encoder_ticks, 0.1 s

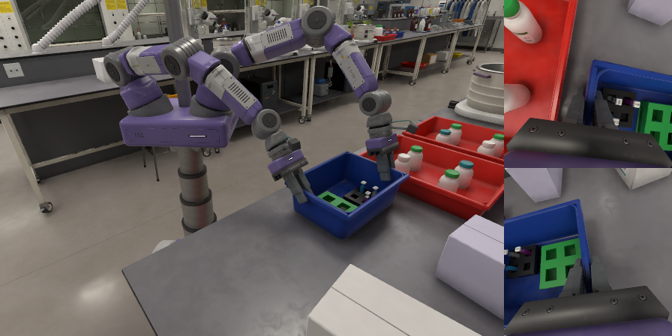R joints -57 92 5 57 103 -19 78, 388 445 90, 44 50 -74, 70 -71 -6, 17. L joints 98 45 38 86 138 -21 -1, 244 703 80, 33 24 -91, 70 -71 6, 19. Torso joints 390. Camera 1054 383 547, -87 -10 -49, -10 99 -3
1404,3090,2107,2695,3225,1826,2939,17,3161,2560,2482,3027,3617,1809,2039,19,390

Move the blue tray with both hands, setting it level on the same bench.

1405,3101,2105,2690,3220,1835,2945,0,3160,2572,2479,3020,3614,1816,2041,0,390
